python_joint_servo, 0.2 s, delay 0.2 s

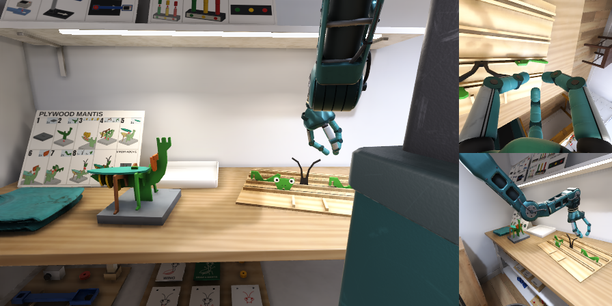R joints 29 31 77 10 -92 105, 503 -290 912, -15 -46 -88, -69 -58 43, 25, tips 0 -21 152, 18 11 152, -18 10 153. Torso joints 735. Base. Camera -142 180 1073, 95 -18 -24, -19 -98 0
arm.servo_j([0.504, 0.545, 1.342, 0.180, -1.602, 1.827])
arm.gripper.move(0.025)
arm.move_thumb(0.000, -0.021, 0.152)
arm.move_index(0.018, 0.011, 0.152)
arm.move_middle(-0.018, 0.010, 0.153)
torso.move(0.735)
base.move(0.000, 0.000, 0.000)

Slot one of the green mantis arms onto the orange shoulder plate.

arm.servo_j([0.633, 0.616, 0.977, 0.177, -1.299, 1.768])
arm.gripper.move(0.026)
arm.move_index(0.019, 0.010, 0.152)
arm.move_middle(-0.018, 0.011, 0.153)
